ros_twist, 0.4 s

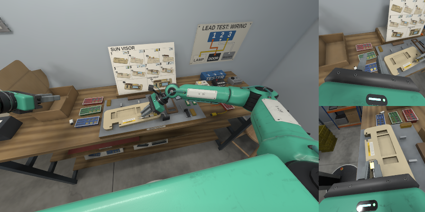R 519 -4 78, -7 78 -62, 100 8 0, 13. L 558 365 239, 73 -34 -59, -42 -91 -1, 30. Base. Head -12 48. Camera 132 -15 561, 65 -14 -74, -20 -98 0

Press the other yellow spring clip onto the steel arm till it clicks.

right_twist: {linear: {x: 0.000, y: 0.000, z: -0.013}, angular: {x: 0.00, y: 0.00, z: 0.00}}
right_gripper: {position: 0.000}
left_twist: {linear: {x: 0.000, y: 0.000, z: 0.000}, angular: {x: 0.00, y: 0.00, z: 0.00}}
left_gripper: {position: 0.030}
cmd_vel: {linear: {x: 0.000, y: 0.000}, angular: {z: 0.000}}
head: {pan: 0.00, tilt: 0.00}
